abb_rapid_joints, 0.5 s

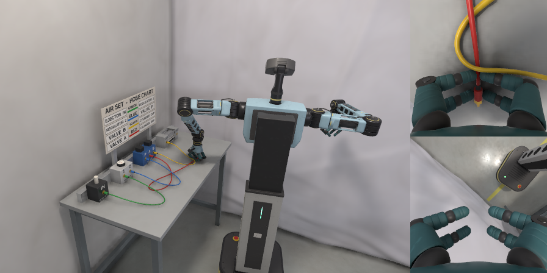R joints 90 104 -86 129 -88 93 84, 318 -411 240, 0 0 -100, -50 87 0, 26, tips 19 -21 109, 19 22 109, -19 21 109, -19 -21 109. L joints 67 107 -122 118 -116 41 83, 196 459 -9, 0 1 -100, 48 88 0, 3, tips 19 9 108, 19 -10 108, -19 -14 108, -19 14 108. Torso joints 804. Base. Camera -1480 145 971, 90 14 -42, 17 -98 4
T_ROB_R: MoveAbsJ [90.3,104.5,-86.4,128.7,-87.6,93.0,84.5], vmax, fine, tool0;
T_ROB_R: g_MoveTo 26.2;
T_ROB_R: Set_thumb [18.6,-20.9,109.2];
T_ROB_R: Set_index [18.6,21.5,109.2];
T_ROB_R: Set_middle [-18.6,21.1,109.0];
T_ROB_R: Set_ring [-18.6,-20.8,109.1];
T_ROB_L: MoveAbsJ [67.2,106.9,-122.1,118.5,-116.2,40.6,82.9], vmax, fine, tool0;
T_ROB_L: g_MoveTo 2.9;
T_ROB_L: Set_thumb [18.7,8.8,108.1];
T_ROB_L: Set_index [18.6,-10.2,108.0];
T_ROB_L: Set_middle [-18.6,-14.5,107.6];
T_ROB_L: Set_ring [-18.6,13.7,107.7];
Set_torso [803.6];
Set_base [0.0,0.0,0.0];

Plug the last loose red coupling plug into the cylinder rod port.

T_ROB_R: MoveAbsJ [90.3,104.3,-86.3,128.7,-87.5,93.2,84.7], vmax, fine, tool0;
T_ROB_R: g_MoveTo 26.4;
T_ROB_R: Set_thumb [18.6,-21.6,109.4];
T_ROB_R: Set_index [18.6,21.5,109.3];
T_ROB_R: Set_middle [-18.6,21.0,109.1];
T_ROB_R: Set_ring [-18.6,-20.7,109.2];
T_ROB_L: MoveAbsJ [67.1,106.0,-123.1,117.6,-116.5,39.3,83.5], vmax, fine, tool0;
T_ROB_L: g_MoveTo 0.6;
T_ROB_L: Set_thumb [18.7,-4.4,95.7];
T_ROB_L: Set_index [18.6,10.0,88.5];
T_ROB_L: Set_middle [-18.6,7.1,89.3];
T_ROB_L: Set_ring [-18.6,-7.7,89.4];
